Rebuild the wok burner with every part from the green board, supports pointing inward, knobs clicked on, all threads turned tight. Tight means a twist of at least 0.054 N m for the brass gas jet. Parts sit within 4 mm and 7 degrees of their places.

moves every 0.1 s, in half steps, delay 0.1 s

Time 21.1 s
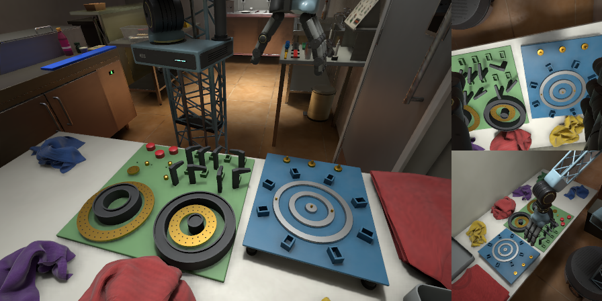C537 R541541410500600499588500453152t500408676i530590678m500590678r470590678e467410474

hold
R500498500
Re496508505
Re494516510
Re490524513
Re491524512
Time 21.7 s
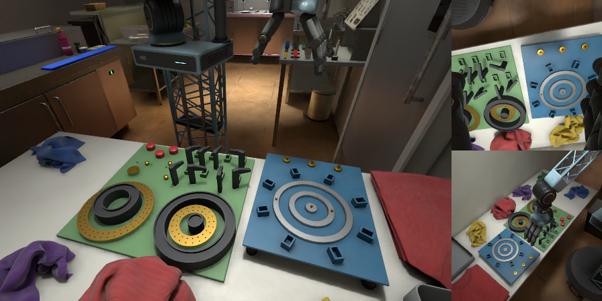C537 R541541410500600499588500453152t500408676i530590678m500590678r470590678e466413475

Re492520510
R500500500
hold
hold
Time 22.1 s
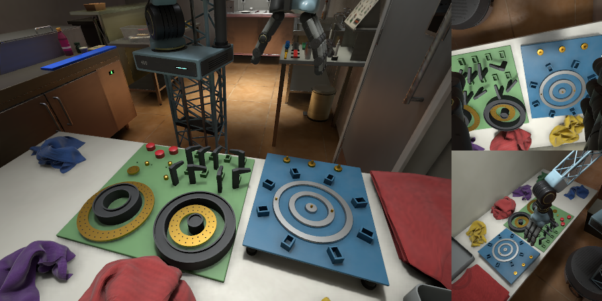C537 R541541410500600499588500453152t500408676i530590678m500590678r470590678e465416477

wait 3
Ri500504499r500504499
Ri500514494r500514494
Ri500522488r500522488
Ri500520488r500520488
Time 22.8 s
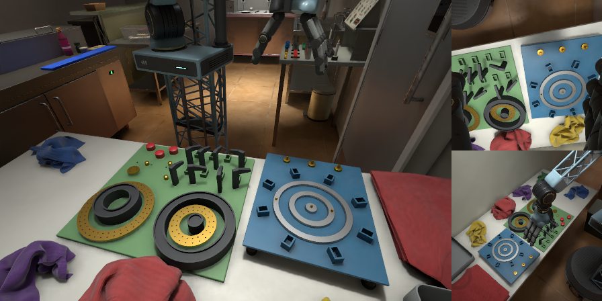C537 R541541410500600499588500453152t500408676i530599675m500590678r470599675e465416477

Ri500516489r500516489
Ri500514489r500514489
hold
hold
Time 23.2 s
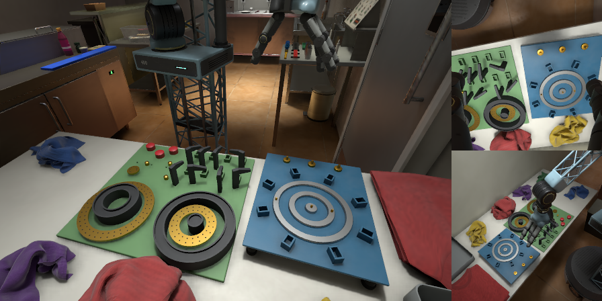C537 R541541410500600499588500453152t500407676i530621661m500590678r470621661e465416477

R486506503t500501500
R472516506500502500500t500504500m500496500
R451528508500504500500t500507500i500501499m500493500r500501499
R434540510500506500500t500510500m500490500
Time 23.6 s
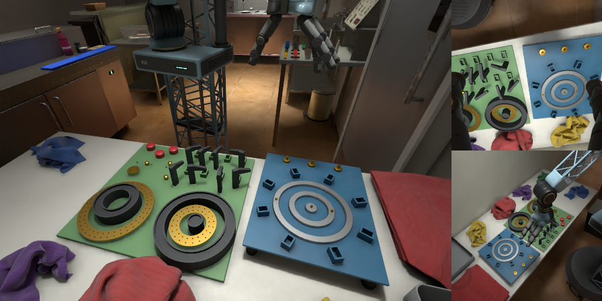C537 R538543411500600499588500452152t500410676i530624658m500587678r470624658e463415478

R418550512500506500500t500510500m500490500
R408554515499508497500t500509499m500490499
R403556517498508499500t500508499m500490499
R403558517500508500500t500506500m500490500
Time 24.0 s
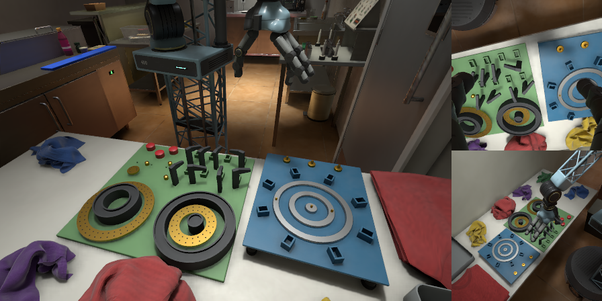C537 R521554413501600499585498448128t500422676i530625657m500574678r470625657e457412480

R405558518500508500500t500506500m500490500
R403558515500508500500t500507500m500489500
R403558517500508500500t500508500m500489500
R405558518500508500500t500508500m500489500
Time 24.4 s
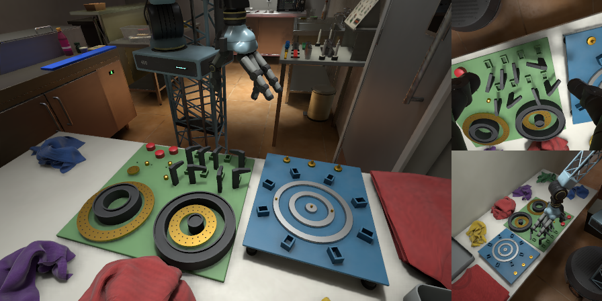C537 R501566417501600499582498443108t500430676i530625657m500561678r470625657e452412480

R405558516500506500500t500508500m500488500e482506491
R403558515500506500500t500509500m500488500
R403558517500508500500t500509499m500488500
R403558517499508502500t500509499m500495500
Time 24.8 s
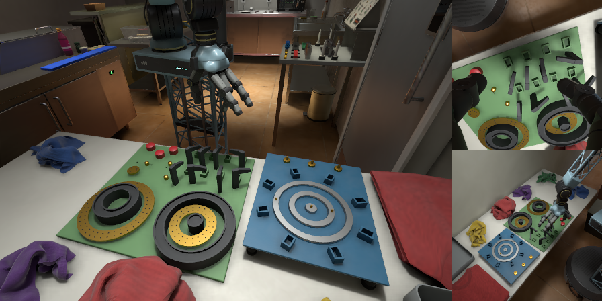C537 R481578420502600499579498439085t500439676i530625657m500547678r470625657e448413476

R403558517499508502500t500509500m500495500
R405558516500508500500t500509500m500496500
R403558515500508500500t500510500
R403558515498508499500t500511500
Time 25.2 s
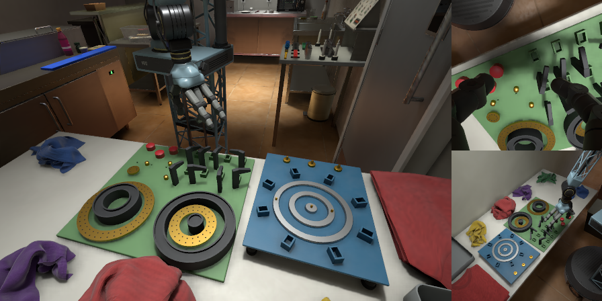C537 R462590424502600499576497435068t500449676i530625657m500541678r470625657e442416467

R405558518497508501500t500504500i500499501m500493499r500499501
R405558518499508502500t500514498i500494505m500476494r500494505
R405558516499508502500t500502500i500501500m500501500r500501500
R405558516500506500500t500504500i500501499m500502501r500501499
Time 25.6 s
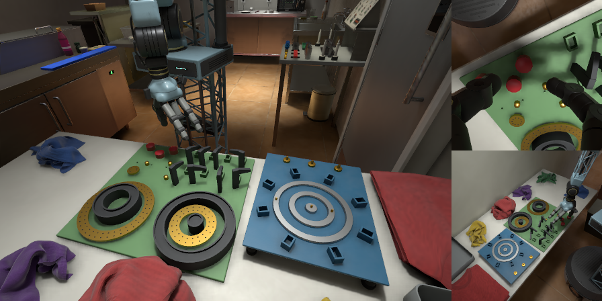C537 R442602427502600498572497431043t500459675i530622659m500526675r470622659e432423456

R414552515500506500500t500498501m500513503
R426544513500506500500i500501499r500501499
R442534509499506502500
R456526508
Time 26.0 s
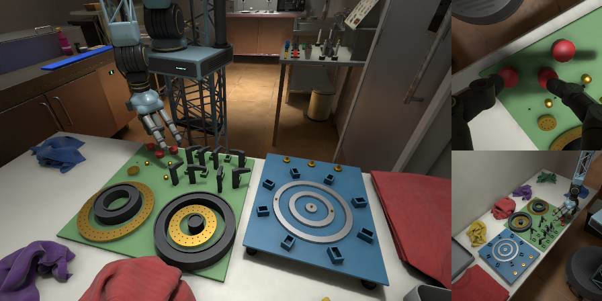C537 R425613430503600498569497427056t500459676i530624657m500538678r470624657e421430447

R470516505499502502500
R481510503
hold
hold
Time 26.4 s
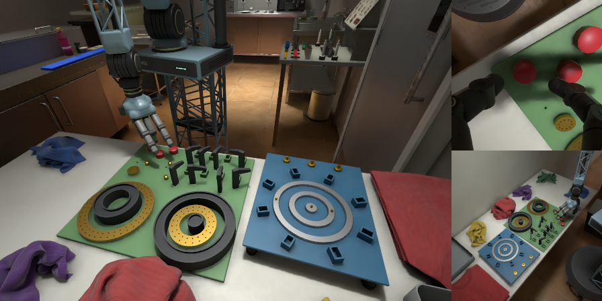C537 R420616431502600498568497427057t500459676i530624657m500539678r470624657e418432444

hold
R502506501t500504500m500496500
R504514501498500499500t500505500m500495500
R504524501t500505500m500495500
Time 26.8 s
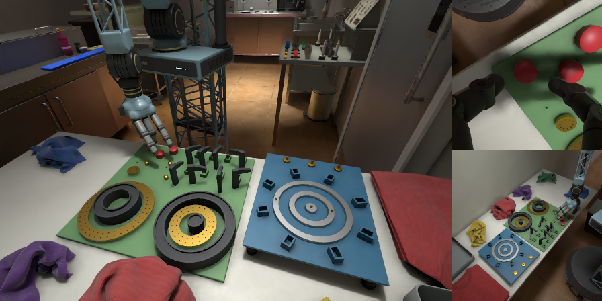C537 R420617431502600498568497427054t500460676i530624657m500537678r470624657e418433443

R501528503t500505500m500495500
R500524500t500505500m500495500
R500516500t500505500m500495500
Rt500505500m500495500
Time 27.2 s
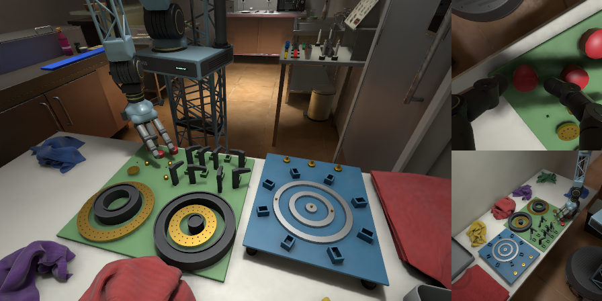C537 R420622431503600497568496427042t500466676i530624657m500531678r470624657e419437438

Rt500505500m500495500
R500500500t500505500m500495500
Rt500505500m500495500
Rt500502499m500496499
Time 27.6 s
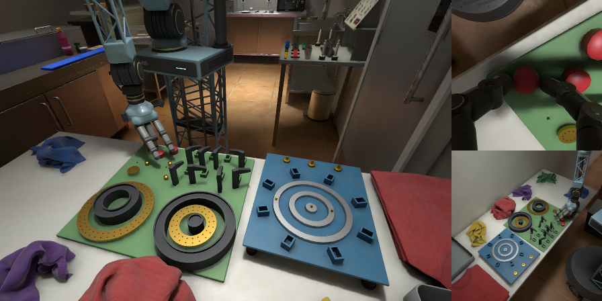C537 R420622431502600497568496427032t500471676i530624657m500526679r470624657e419438438

Rt500504498i500496504m500492497r500496504
Rt500507497i500493506m500488495r500493506
Ri500493506m500488496r500493506
R500492500t500508498i500492506r500492506
R502480501i500492506r500492506
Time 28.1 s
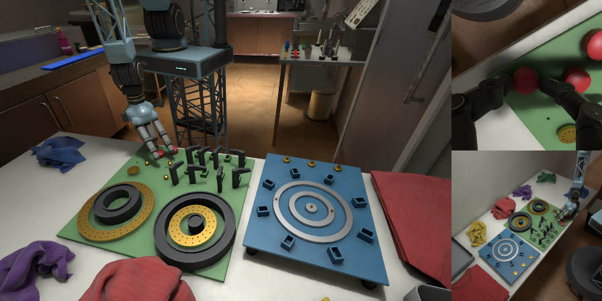C537 R420622431502600497568496427030t500471676i530618663m500525678r470618663e419437438

R507458499i500492506r500492506
R517440496500502500500i500492505r500492505
R544432487i500492505r500492505
R575434480500502500500i500492504r500492504
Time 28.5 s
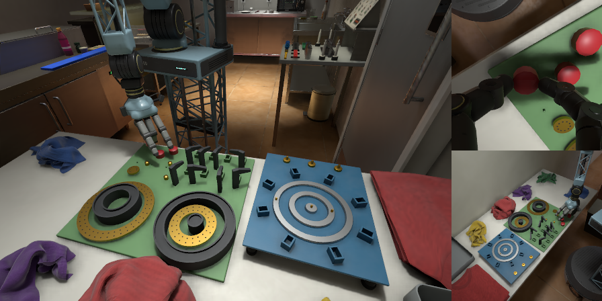C537 R423613430502600497567496426030t500471676i530608670m500525678r470608670e422428449

R597446474502502501500i500492504r500492504
R606458472502504501500
R607470470i500493503r500493503
R610478469501502498500
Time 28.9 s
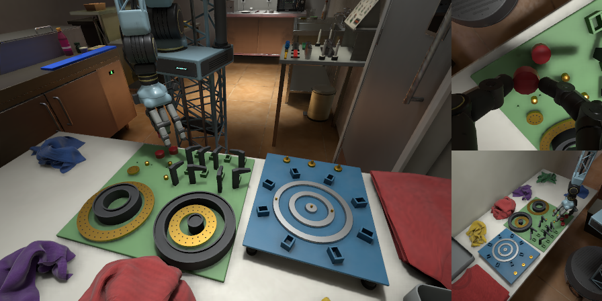C537 R442603425501600497566497425030t500471676i530599674m500525678r470599674e438422457

R611484469499502497500
R611488469499504497500
R614492468500504500500
R612494467500504500500
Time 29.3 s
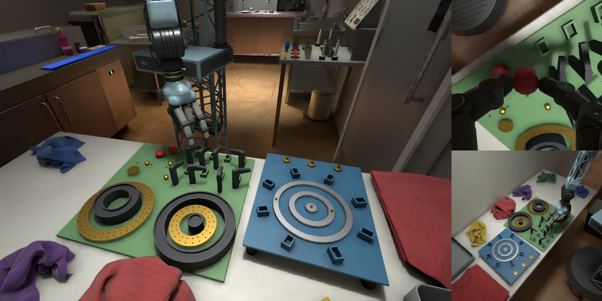C537 R465599419502600497564496423030t500471676i530595676m500525678r470595676e452422459

R612496467
R611498469499502497500e567518499
R611500469499502497500e570520498
R613502470498504499500e566524496
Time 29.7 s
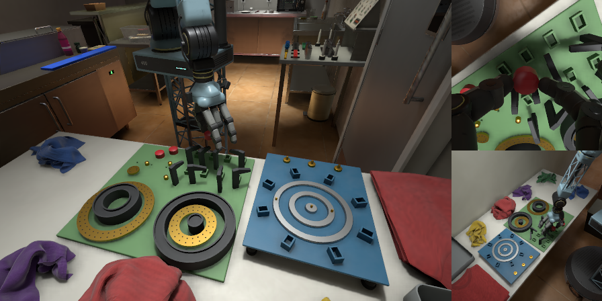C537 R488599412502600497562497422030t500471676i530595676m500525678r470595676e467426459

R611504469e563526493
R611504469500504500500e563530493
R612506467e563534493
R612508467499502497500e561536492
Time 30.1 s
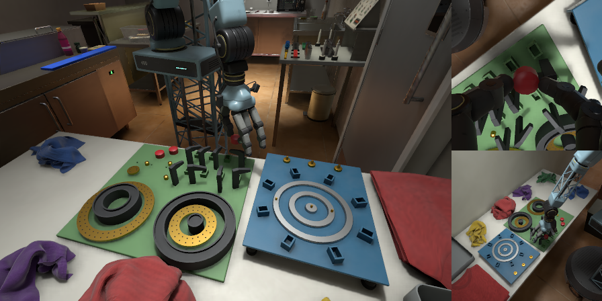C537 R511599405501600497560497420030t500471676i530595676m500525678r470595676e480432457

R611510469499502497500
R609510470499504497500
R598514475
R584514478498502499500
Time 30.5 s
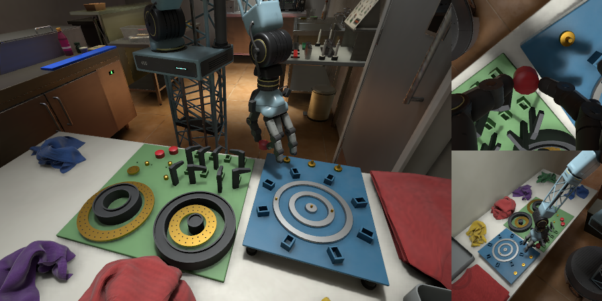C537 R534602399502600497558497419030t500471676i530595676m500525678r470595676e493440455

R566512481498502499500
R551510486
R530510490
R517508496
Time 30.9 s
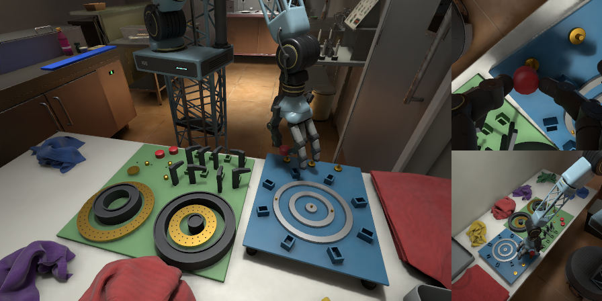C537 R547604395502600497558497418030t500471676i530595676m500525678r470595676e499446454

hold
hold
hold
hold
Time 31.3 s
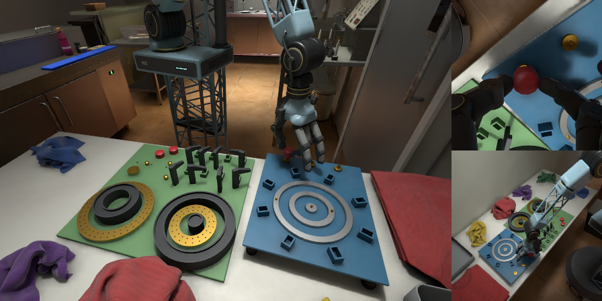C537 R548605395502600497558496418030t500471676i530595676m500525678r470595676e500447454

hold
R498502499
R498506499
R498510499
R498512499
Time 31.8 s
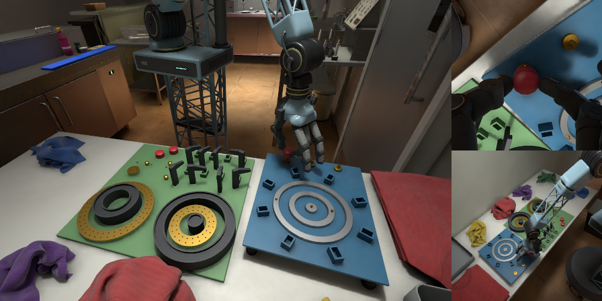C537 R548606395502600497558496418030t500471676i530595676m500525678r470595676e500447453

R498512499
R500510500
R500510500
R500510500
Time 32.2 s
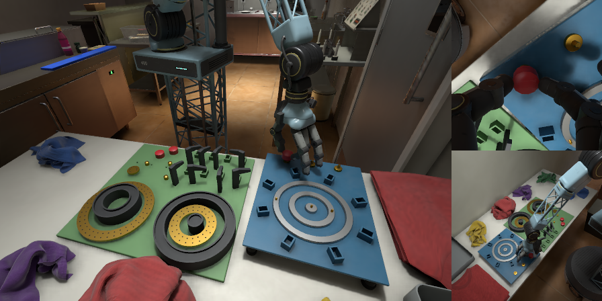C537 R548609395502600497558496418030t500471676i530595676m500525678r470595676e501449452

R498508499
R500506500
R500504500
hold
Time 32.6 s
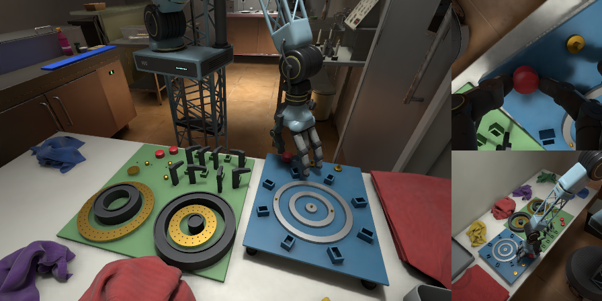C537 R548610395502600497558496418030t500471676i530595676m500525678r470595676e501450452

hold
Rt500517495i500505498m500477492r500505498
R498500499t500528489i500506497m500461481r500506497
R498504499t500535483i500503499m500451472r500503499
R498508499i500499501r500499501
R498514499t500535484i500496502m500451472r500496502
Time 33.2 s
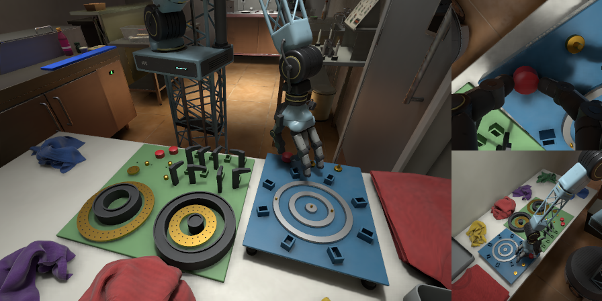C537 R548610395502600497558496418028t500473675i530600674m500524677r470600674e501450451

R500522500
R500528500i500497501r500497501
R499532497
hold
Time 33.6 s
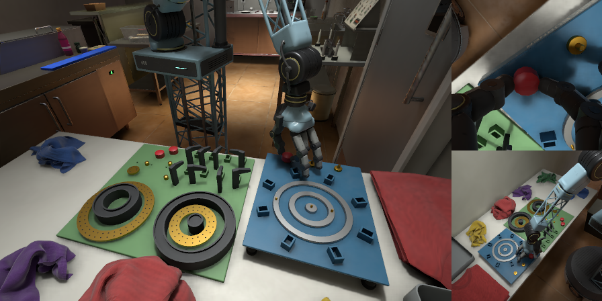C537 R548611395502600496558496418028t500473675i530595676m500524677r470595676e502450451

R499530497
hold
hold
R498518499
R498506499
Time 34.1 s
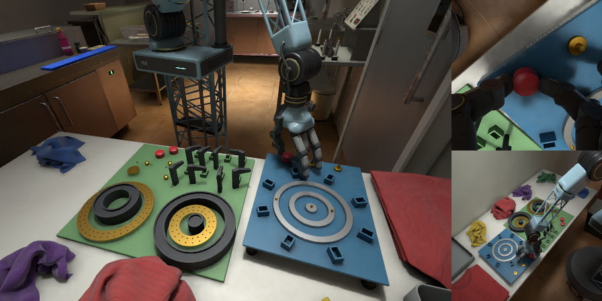C537 R548611395502600496558496419028t500472675i530595676m500524676r470595676e501450451

R498500499
R498496499
R498496499
hold
hold
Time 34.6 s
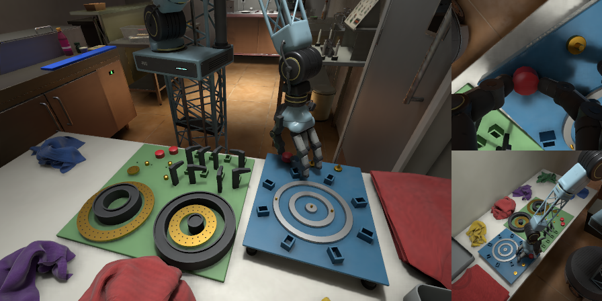C537 R548611395502600496558496419028t500472675i530595676m500523677r470595676e501450451

R498496499t500518494m500473490
Rt500500499m500499500
R498494499t500499500m500500501
Rm500500499
R500496500t500500499m500500499
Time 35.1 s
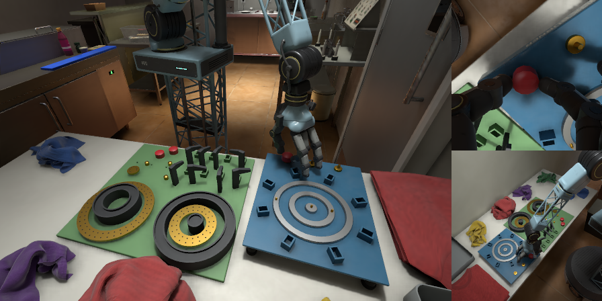C537 R548610395502600496558496418033t500470675i530595676m500526678r470595676e501449452

R500494500m500500499
R500488500t500497500m500503500
R497480501t500497500
R487466501i500509496m500504500r500509496
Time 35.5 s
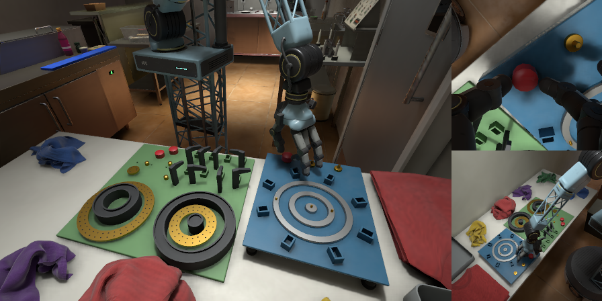C537 R548608395502600496558496418036t500468675i530595676m500528677r470595676e500448452

R471454503500502500500i500517491m500504501r500517491
R438450505t500499501i500517490r500517490
R408458508502504501500i500516489r500516489
R389466509i500514490m500501500r500514490
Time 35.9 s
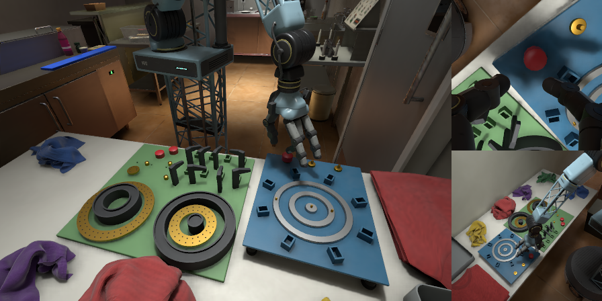C537 R537599396502600496556496418042t500466676i530613666m500531678r470613666e491439455

R386474510502504501500i500511492r500511492
R386478510i500506495r500506495
R386482510504504501500
R384486510503504503500i500502498r500502498
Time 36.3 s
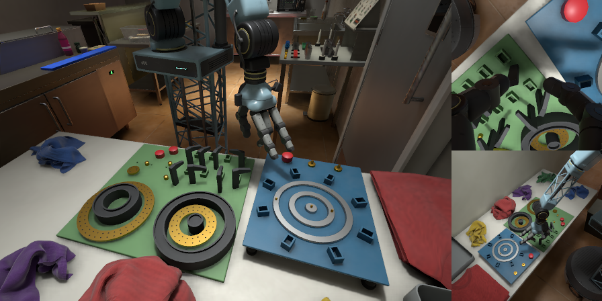C537 R513594398502600497554496416042t500466676i530622659m500532678r470622659e477431457

R384490510501504503500e447474509
R384492510502504501500e447476509
R384494510502504501500e444478506
R384496510
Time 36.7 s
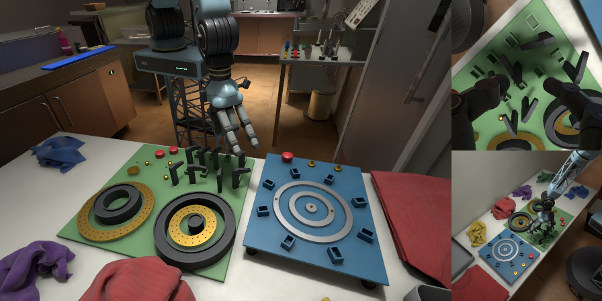C537 R490592400502600498552497415042t500466676i530622659m500532678r470622659e465425459

R384500510501504503500
R384504510
R384508510502504501500
R386512510502504501500
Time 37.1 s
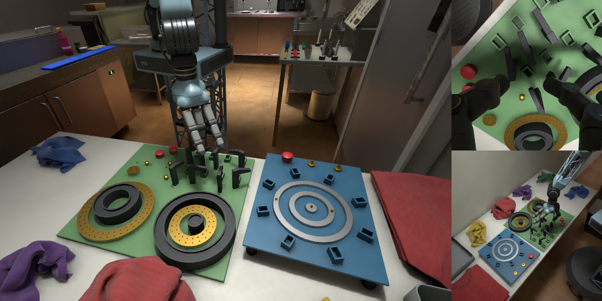C537 R466593402501600498550498414042t500466676i530622659m500532678r470622659e452423458

R386516510502504501500
R388524511501504503500
R389532509501504503500
R393542509
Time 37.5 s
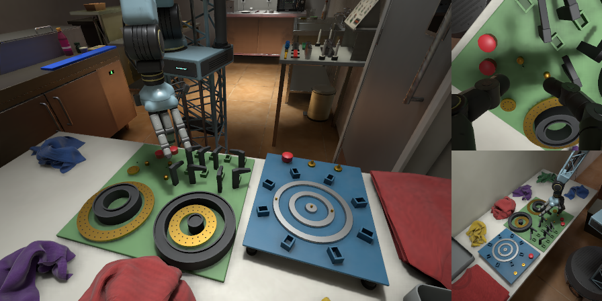C537 R443598404501600499548499412042t500466676i530622659m500532678r470622659e440424454

R401554510502504501500
R420562507
R442564505
R467558502
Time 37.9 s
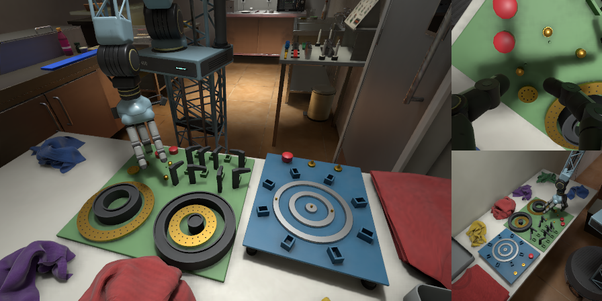C537 R426610406501600500546500411042t500466676i530622659m500532678r470622659e428431444

R482548501
R493534501
R497520501
hold
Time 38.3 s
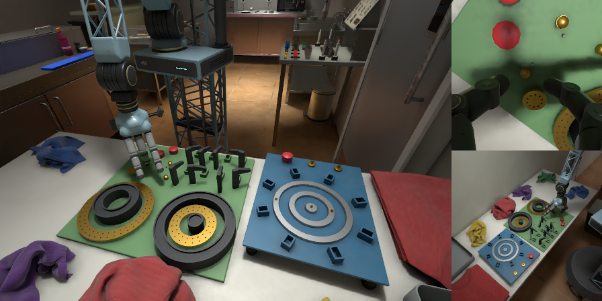C537 R424617406500600500546500411042t500466676i530622659m500532678r470622659e426437437

R500502500
hold
hold
R499506502t500504500i500502498m500497500r500502498
R499516504t500505500m500495500
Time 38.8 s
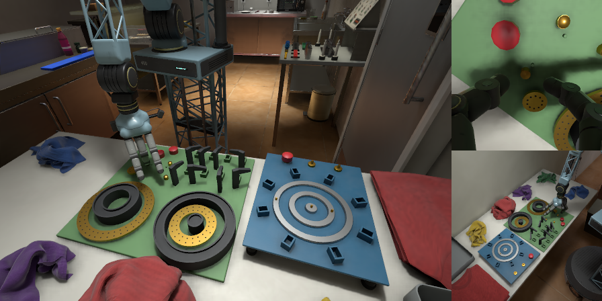C537 R423618406500600500546500411042t500466676i530622659m500532678r470622659e426437437

R499526504t500505500
R499530502t500505500m500495500
R500524500t500505500m500495500
R500518500t500505500m500495500
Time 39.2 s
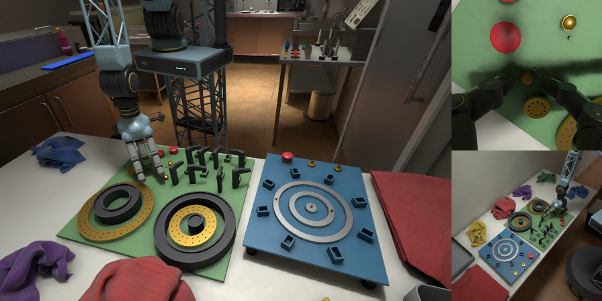C537 R423623406500600500546500411031t500472676i530622660m500526678r470622660e426442433

Rt500505500m500495500
Rt500505500m500495500
Rt500505500m500495500
R501506496t500505500m500495500
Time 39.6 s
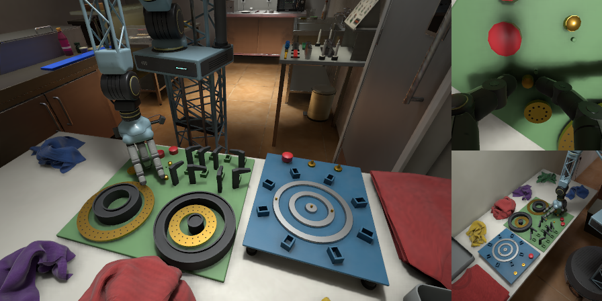C537 R423624407500600501546501411021t500476676i530621660m500520678r470622660e426442432

Rt500505500m500496500
Rt500505500m500495500
R501506496t500505500m500495500
Rt500505500m500495500
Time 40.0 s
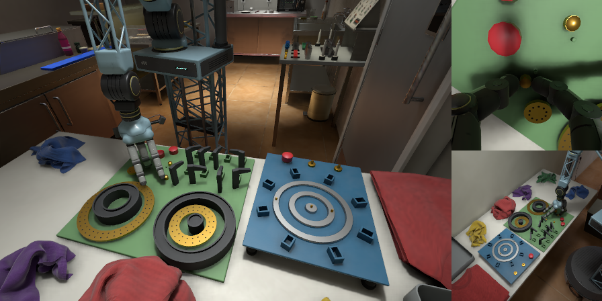C537 R423624406500600501546501411012t500479676i530621660m500515678r470622660e427442432

R502506494t500502499m500497499
Rt500505498i500500499m500494497r500500499
Rt500507497i500496504m500491496r500496504
R501504496i500493506r500493506
R501498496t500508498i500493505r500493505
